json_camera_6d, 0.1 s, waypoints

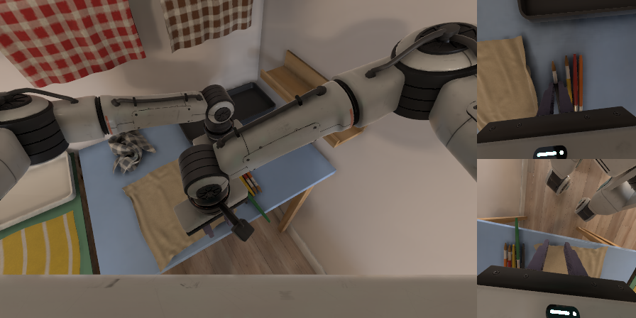R -47 161 509, 1 56 83, -84 45 -30, 40. L -45 34 647, 0 57 82, 83 -46 32, 12. Base. Head 0 56. Camera 570, 0 -56 -83
{"right": {"position": [-0.047, 0.161, 0.509], "rotation": [0.540, 0.697, -0.473, -0.842, 0.452, -0.295], "gripper": 0.040}, "left": {"position": [-0.045, 0.034, 0.647], "rotation": [-0.556, -0.685, 0.471, 0.831, -0.457, 0.316], "gripper": 0.012}, "base": [0.000, 0.000, 0.000], "head": [0.000, 0.976]}

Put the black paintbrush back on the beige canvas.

{"right": {"position": [-0.047, 0.161, 0.509], "rotation": [0.532, 0.699, -0.478, -0.847, 0.445, -0.291], "gripper": 0.040}, "left": {"position": [-0.045, 0.033, 0.645], "rotation": [-0.562, -0.686, 0.462, 0.827, -0.463, 0.317], "gripper": 0.005}, "base": [0.000, 0.000, 0.000], "head": [-0.003, 0.973]}
